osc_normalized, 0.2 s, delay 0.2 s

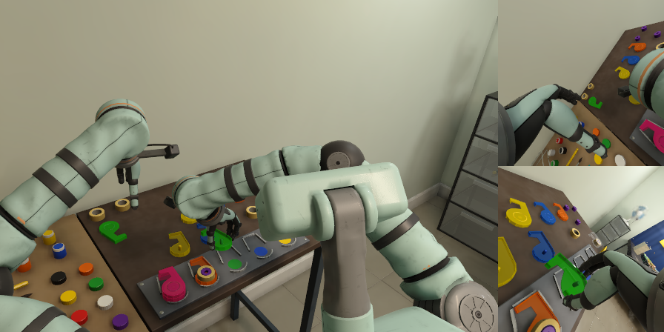R 576 8 72, 0 0 -100, 42 -91 0, 44, tips 13 10 105, 17 68 105, 3 66 105. L 576 205 253, 0 0 -100, -100 0 0, 81, tips 13 10 103, 18 -89 104, 3 -90 105. Base. Camera -103 281 689, 78 -38 -49, -41 -91 6

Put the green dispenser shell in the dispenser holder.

[0.000, 0.000, 0.000, 0.000, 0.000, 0.000, 0.27, 0.000, 0.000, 0.000, 0.000, 0.000, 0.000, 0.000, 0.000, 0.000, 0.000, 0.000, 0.000, 0.000, 0.000, 0.000, -1.00, 0.000, 0.000, 0.000, 0.000, 0.000, 0.000, 0.000, 0.000, 0.000, -0.054, 0.176, -0.103]
